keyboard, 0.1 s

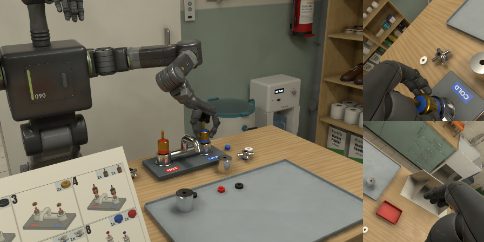R -282 63 1001, 0 100 0, 47 0 -88, 96, tips 15 -12 123, 21 106 124, 4 106 125, -13 107 122, -28 104 102. L 60 465 1144, 0 100 0, -96 0 -27, 29, tips 20 -24 125, 25 -66 125, 5 -70 125, -9 -40 58, -22 -41 53. Camera 1402, -1 34 94, 100 4 0

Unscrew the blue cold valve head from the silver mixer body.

L> a1 e12 z8 thumb -1 3 0 index -1 -2 0 middle 0 -1 0 ring 0 0 1 little 0 1 1
